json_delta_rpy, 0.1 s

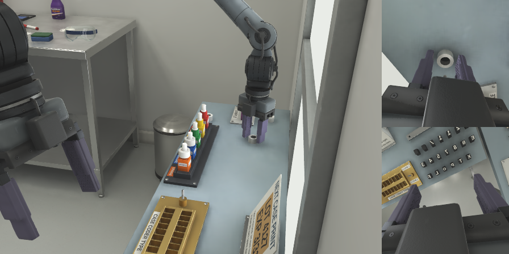R 379 -275 271, 34 0 -94, 0 -100 0, 94. L 371 454 22, 0 -1 -100, -97 25 0, 40. Base. Camera 713 -544 586, -43 78 -46, 87 49 1

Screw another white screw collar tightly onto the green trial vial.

{"left": {"position": {"x": 0.6, "y": -0.2, "z": -0.6}}}
